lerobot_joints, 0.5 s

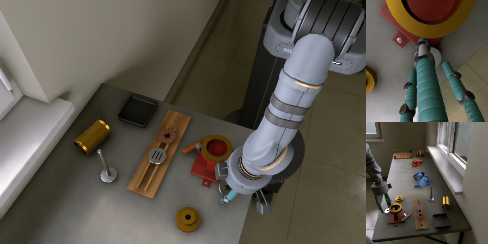R joints -20 30 51 103 -30 39 91, 541 -60 21, -14 -17 -98, -99 8 13, 62. Torso joints 715. Base. Camera 929 -47 826, -55 -21 -81, -37 93 1
{"j1.pos": -19.9, "j2.pos": 29.6, "j3.pos": 51.3, "j4.pos": 102.9, "j5.pos": -29.8, "j6.pos": 39.0, "j7.pos": 91.2, "grip.pos": 49, "t1.pos": 714.8, "forward.pos": 0.0, "left.pos": 0.0, "turn_left.pos": 0.0}

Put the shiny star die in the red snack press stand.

{"j1.pos": -20.5, "j2.pos": 30.5, "j3.pos": 51.6, "j4.pos": 103.2, "j5.pos": -29.9, "j6.pos": 37.8, "j7.pos": 94.4, "grip.pos": 33, "t1.pos": 714.7, "forward.pos": -0.2, "left.pos": 0.0, "turn_left.pos": 0.0}
